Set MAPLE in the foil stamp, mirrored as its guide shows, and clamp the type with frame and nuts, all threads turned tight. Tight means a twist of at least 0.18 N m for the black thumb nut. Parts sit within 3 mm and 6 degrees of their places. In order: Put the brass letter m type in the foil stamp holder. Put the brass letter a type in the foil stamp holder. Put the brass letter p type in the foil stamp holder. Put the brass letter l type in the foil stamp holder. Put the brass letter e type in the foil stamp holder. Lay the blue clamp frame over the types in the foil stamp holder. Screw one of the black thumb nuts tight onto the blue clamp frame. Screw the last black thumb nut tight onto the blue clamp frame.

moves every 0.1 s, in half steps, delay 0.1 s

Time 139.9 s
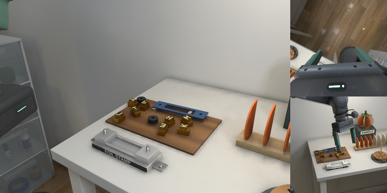C526 R451508310489594468401489503110e397417388

hold
R505508513501500496500
R516520533504502489500
R528538559506504480500
R541556585508504473500
R548566599511504469500
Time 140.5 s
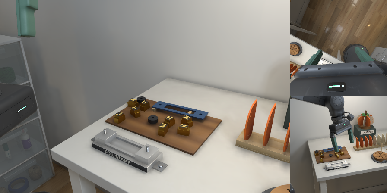C526 R456514319498595470400500505110e396416390

R552568605512506464500
R552568607514506464500
R552568607514504464500
R552568605514504466500
R552568605514506466500
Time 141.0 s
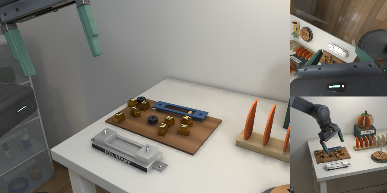C526 R470532347527594480405530511110e394416394

R545558592513504470500
R533542568511502477500
R526532549508502482500
R522526540507502486500
R513518530506500492500
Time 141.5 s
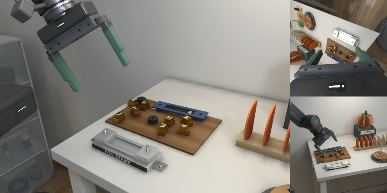C526 R479545366546588487414548518110e404418395

R504508516
hold
hold
hold
R519508504506508507460
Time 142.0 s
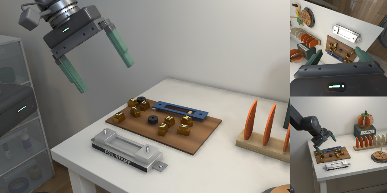C526 R481546369548587489415550519110e407418395

R542516511511518514460
R570530525517528521460
R587538531523538525500
R601542534524544531460
R602540533522546532460
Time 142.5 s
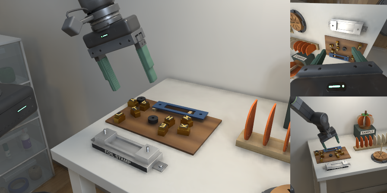C526 R497553374531595493416531545074e423423396

R601540534518546533462
R596542533514546532500
R576546525510536524500
R551550517506524517500
R525548509502514508500
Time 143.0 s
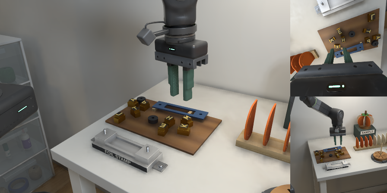C526 R521566382502600499435502576029e453441398

R509542504500506502500
R500524500
R500510498
R498502499
hold
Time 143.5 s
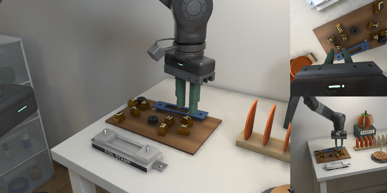C526 R524573382500600500439500579029e461449398

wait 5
R496498499
hold
hold
hold
R497512495500498500500
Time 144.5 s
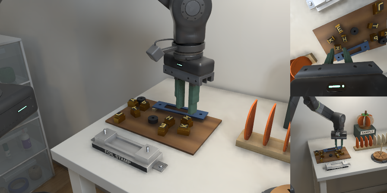C526 R523573382500600500439500579029e460448398

R496526491
R496530493500498500500
R497524497
R498512500
hold
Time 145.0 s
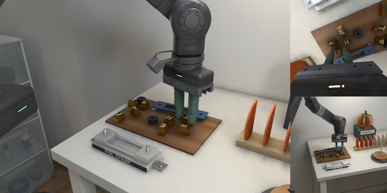C526 R523579381499600500438500578029e463451398

hold
R498498499500500500471
hold
hold
hold
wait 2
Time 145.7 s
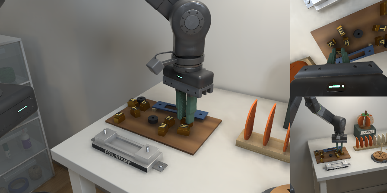C526 R523580381499600500438500578017e463452398

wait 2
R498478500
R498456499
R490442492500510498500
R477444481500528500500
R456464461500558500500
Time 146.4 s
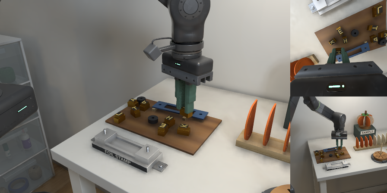C526 R521571380500600500442500582017e459447397

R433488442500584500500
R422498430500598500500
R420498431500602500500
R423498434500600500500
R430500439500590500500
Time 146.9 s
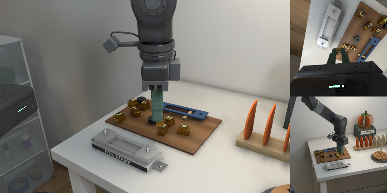C526 R504568364500600500519500598017e450439389

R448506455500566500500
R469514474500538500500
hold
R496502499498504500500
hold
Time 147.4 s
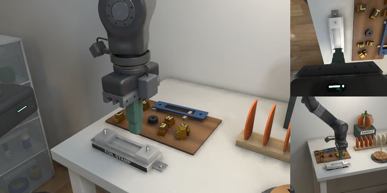C526 R494570356500600500558499582000e446437383

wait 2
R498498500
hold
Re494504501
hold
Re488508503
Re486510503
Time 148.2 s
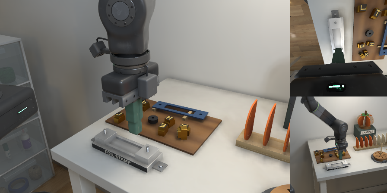C526 R494570356500600500558500581000e445438384

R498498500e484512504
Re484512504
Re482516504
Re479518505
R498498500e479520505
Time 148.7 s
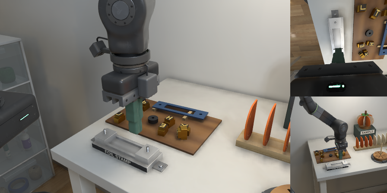C526 R494570356500600500558500581000e441441385

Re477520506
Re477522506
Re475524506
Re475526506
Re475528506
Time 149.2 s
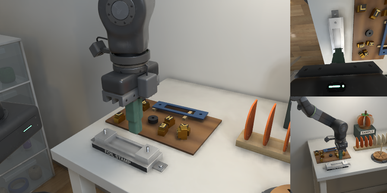C526 R494570356500600500558500581000e435447386

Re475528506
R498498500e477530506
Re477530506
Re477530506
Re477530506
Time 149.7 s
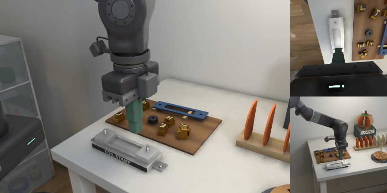C526 R494570356500600500558500581000e428454388

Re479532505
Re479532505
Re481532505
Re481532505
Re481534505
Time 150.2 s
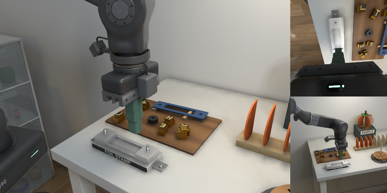C526 R494570356500600500558500581000e422463389

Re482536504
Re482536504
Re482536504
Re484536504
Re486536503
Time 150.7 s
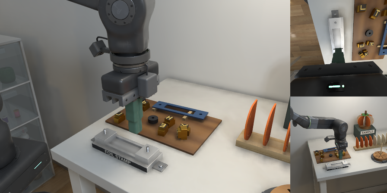C526 R494570356500600500558500581000e417472390

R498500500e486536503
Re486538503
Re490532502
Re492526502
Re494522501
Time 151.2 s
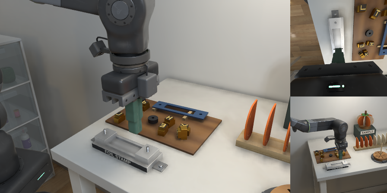C526 R494570356500600500558500581000e414482391

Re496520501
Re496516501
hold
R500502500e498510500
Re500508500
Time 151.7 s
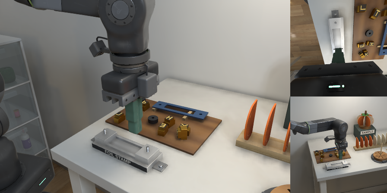C526 R494570356500600500558500581000e412486391

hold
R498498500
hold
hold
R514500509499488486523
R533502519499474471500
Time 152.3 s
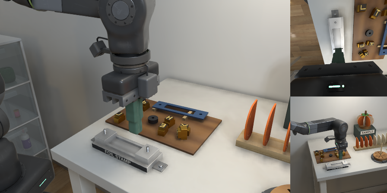C526 R494570356500600500558500581000e412487391

R545500526497464462500
R552500527494460456500
R554498528489460453500
R554498528486460452500
R554498530483460453500
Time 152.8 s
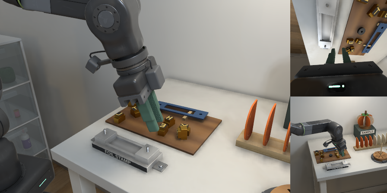C526 R506570362533594500528490595023e405485394

R552498529481464455500
R538504522485474464500
R524512513490484476500
R512514505493492487500
R502510501
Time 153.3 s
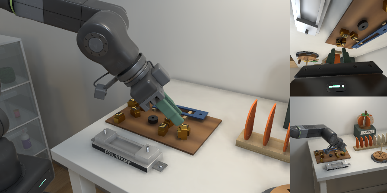C526 R518571368563578502498499600023e402485395

R498504500500500500500
hold
hold
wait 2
R500512500
R500524500
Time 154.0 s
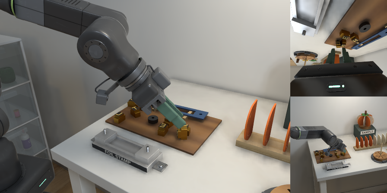C526 R518573368564577502497500600023e403485395

R498526500500502500500
R498520500
R498512500
hold
hold
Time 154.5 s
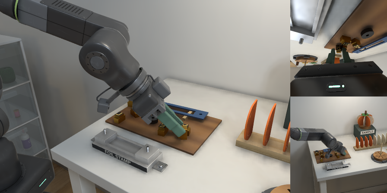C526 R518578368564576501498500600023e406485395

R500500500500500500477
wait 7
R500500500
hold
hold
R500480500
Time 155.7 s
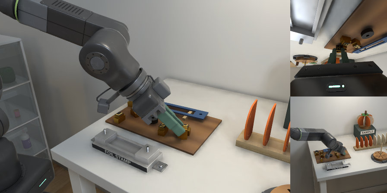C526 R518578368564577501498500600015e406485395

R500460498496498501500
R501456496476486510500
R503468493452474522500
R504486493436464534500
R504496493429458539500
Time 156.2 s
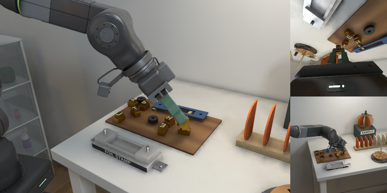C526 R519570367556582490484522596015e404485396

R506502492429454546500
R504498493432454551500
R504498491437454556500
R504496491442454559500
R504496493445456562500
